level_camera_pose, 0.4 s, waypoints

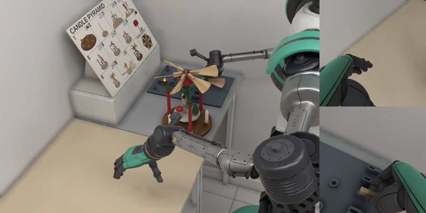R 160 1030 1480, -26 96 12, 40 -1 92, 0, tips 15 39 124, 16 59 125, 6 44 68, -9 40 60, -21 40 55. L -102 848 754, 1 100 0, 94 -1 -35, 96, tips 15 12 123, 21 -106 124, 4 -106 125, -13 -107 122, -28 -104 102. Base. Camera 1075, -3 62 78, 100 6 0
R540758620474596512540499592000t500500500i500500500m500500500r500500500l500500500 L474712438501600500594499465096t500500500i500500500m500500500r500500500l500500500 B500500500

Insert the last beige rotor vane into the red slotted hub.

R540757620474596512540499592001t501514495i502489496m500500496r500501497l500501498
